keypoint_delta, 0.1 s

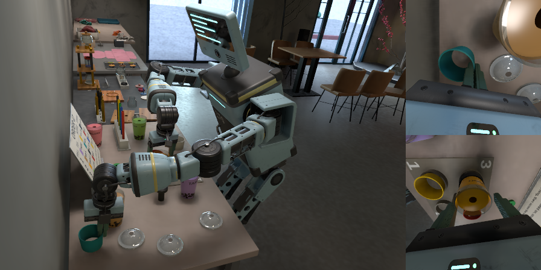R -114 661 1070, -11 98 17, -86 0 -52, 90. L -246 729 682, -9 100 -3, 93 9 37, 3. Base. Camera 784, 5 46 89, 99 -10 0

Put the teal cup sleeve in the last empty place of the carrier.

R500459503499499499499499498 L501457500496499499504500502 B500500500
